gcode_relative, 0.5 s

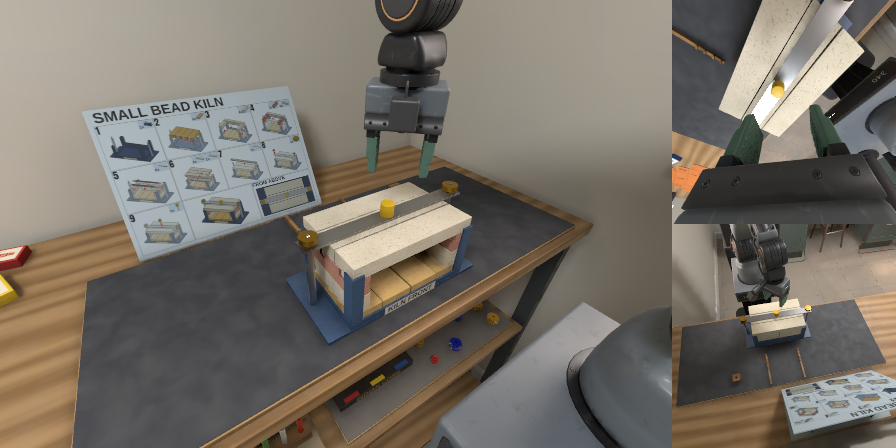R 403 78 237, 1 1 -100, -71 -70 -2, 59. Base. Camera 109 361 410, 70 -43 -57, -53 -85 -1

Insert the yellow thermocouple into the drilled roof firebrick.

G91 G1 X-25.1 Y-0.1 Z46.4
